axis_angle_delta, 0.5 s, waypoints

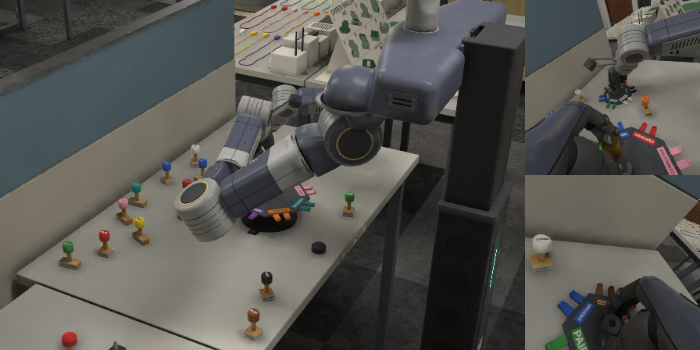R 564 -305 23, 12 14 -98, 77 -64 0, 18, tips 16 30 124, 24 62 125, 6 63 125, -10 40 63, -21 39 56. L 385 -70 162, -20 -31 -93, -77 64 -5, 13, tips 14 -31 124, 24 -58 125, 5 -60 125, -10 -43 56, -22 -42 51. Base. Camera -366 1414 1005, 41 -78 -47, -89 -46 1

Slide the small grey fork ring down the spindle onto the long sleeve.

right position: 0.0 0.0 2.2; gripper: 0.3; thumb: 0.1 1.1 -0.3; index: -0.2 -0.5 -0.1; middle: 0.0 -0.7 -0.2; ring: 0.0 0.0 -0.5; little: 0.0 0.1 -0.4
left position: 0.1 0.0 -3.4; rotation: -0.92 0.39 0.04 0.9; gripper: 0.0; thumb: -0.1 -1.7 -0.5; index: -0.1 0.4 -0.1; middle: 0.0 0.9 -0.4; ring: 0.0 0.1 0.1; little: 0.0 0.0 0.0
base: 0.0 0.0 0.0
